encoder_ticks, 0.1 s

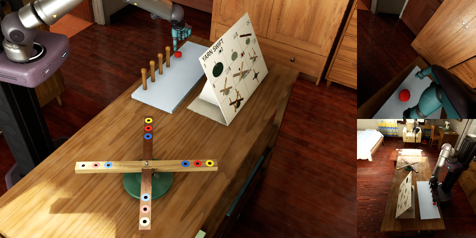R joints -26 62 18 65 26 36 -77, 523 461 94, 0 0 -100, 0 100 0, 86, tips 15 -3 124, 23 97 127, 7 100 125, -10 40 66, -22 39 60. Torso joints 697. Camera 929 -912 979, -20 69 -69, 96 29 2
1748,2748,2253,2793,2343,2456,1177,86,15,-3,124,23,97,127,7,100,125,-10,40,66,-22,39,60,697

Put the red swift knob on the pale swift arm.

1753,2783,2262,2788,2343,2432,1157,68,15,9,124,24,92,125,7,88,125,-10,40,66,-22,39,60,697
